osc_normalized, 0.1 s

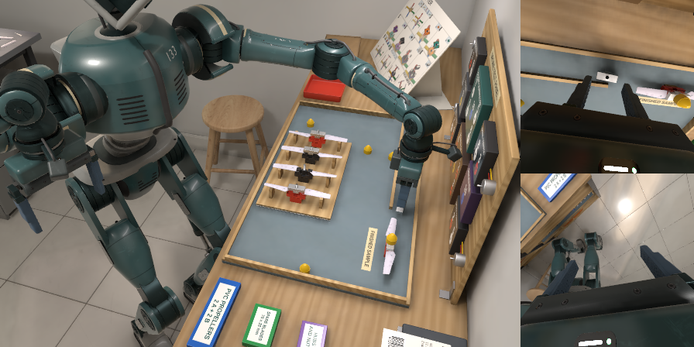R 280 -302 1059, 0 0 -100, 4 -100 0, 110. L 592 337 833, -1 0 -100, 36 -93 0, 54. Base. Camera 910 -468 1589, -54 54 -65, 73 69 -3

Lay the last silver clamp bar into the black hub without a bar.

[0.000, 0.000, 0.000, 0.000, 0.000, 0.000, -1.00, 0.000, 0.000, -0.028, 0.000, 0.000, 0.000, 0.02, 0.000, 0.000, 0.000]
